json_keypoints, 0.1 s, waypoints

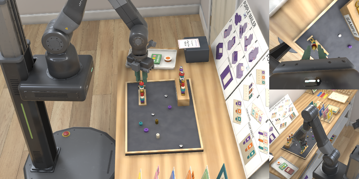R 419 -57 76, 0 0 -100, 87 -50 0, 25. Camera 597 -1517 1244, -11 76 -64, 99 9 -6
{"arm": {"points": [419.2, -57.3, 196.1, 399.5, -45.8, 76.2, 438.1, -68.2, 76.0]}}

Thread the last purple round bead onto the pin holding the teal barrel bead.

{"arm": {"points": [422.0, -60.5, 229.1, 402.4, -49.3, 109.1, 441.1, -71.4, 109.0]}}
